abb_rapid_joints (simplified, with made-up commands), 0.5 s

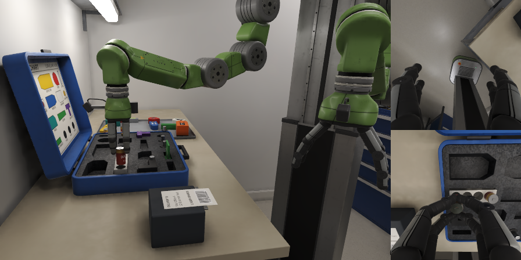R joints 10 10 49 45 132 131 -118, 570 -278 969, 0 1 -100, -49 -87 0, 0, tips 19 -4 146, 18 8 146, -18 7 146, -18 -4 146. L joints 6 -47 81 83 70 -159 165, 370 230 1026, 0 0 -100, 19 -98 0, 126, tips 18 74 147, 18 -74 147, -18 -74 147, -18 74 147. Torso joints 819. Base. Camera 907 395 1225, -66 -71 -26, -74 68 3
T_ROB_R: MoveAbsJ [9.6,9.8,48.8,45.5,132.5,131.3,-118.2], v10, fine, tool0;
T_ROB_R: g_MoveTo 0.0;
T_ROB_R: Set_thumb [18.8,-3.7,146.4];
T_ROB_R: Set_index [18.4,7.5,146.4];
T_ROB_R: Set_middle [-18.4,7.0,146.2];
T_ROB_R: Set_ring [-18.4,-4.4,145.9];
T_ROB_L: MoveAbsJ [6.4,-47.1,81.2,82.9,70.0,-159.4,164.7], v10, fine, tool0;
T_ROB_L: g_MoveTo 126.1;
T_ROB_L: Set_thumb [18.4,74.0,146.6];
T_ROB_L: Set_index [18.4,-74.1,146.5];
T_ROB_L: Set_middle [-18.4,-74.1,146.5];
T_ROB_L: Set_ring [-18.4,74.1,146.5];
Set_torso [818.9];
Set_base [0.0,0.0,0.0];

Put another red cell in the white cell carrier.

T_ROB_R: MoveAbsJ [9.6,10.0,47.9,45.7,133.2,130.1,-117.5], v10, fine, tool0;
T_ROB_R: Set_thumb [18.5,5.1,142.1];
T_ROB_R: Set_index [18.4,-5.9,140.6];
T_ROB_R: Set_middle [-18.4,-5.8,140.5];
T_ROB_R: Set_ring [-18.4,8.0,140.2];
Set_base [0.1,0.1,0.0];
